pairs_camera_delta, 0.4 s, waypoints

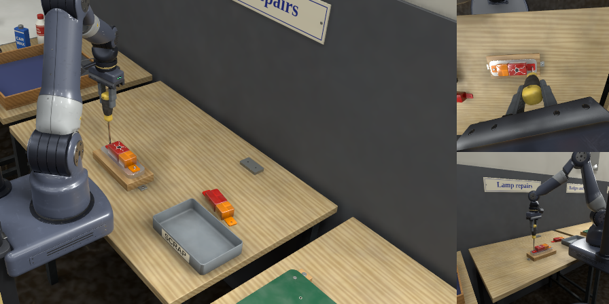R -384 -161 1770, -8 81 58, -81 -40 44, 31. Base. Camera 1136, 8 -82 -57

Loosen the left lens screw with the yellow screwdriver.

position x=-1 y=+3 z=-2 rotation rx=+3.8 ry=-41.9 rz=-30.3 grip=-10 | base forward=+0 left=+0 turn_left=+0.0
